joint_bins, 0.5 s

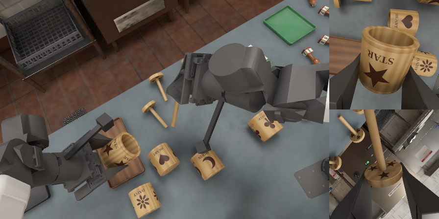R joints 47 -12 124 6 108 54, 361 -6 184, 80 40 -46, -4 79 62, 48. L joints 3 -12 116 71 66 98, 293 181 147, 4 -40 -91, -100 -8 -1, 64. Camera 131 58 643, 40 -3 -92, -39 -91 -13

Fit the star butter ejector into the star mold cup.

171 105 170 62 198 161 131 128 128 128 128 128 128 182
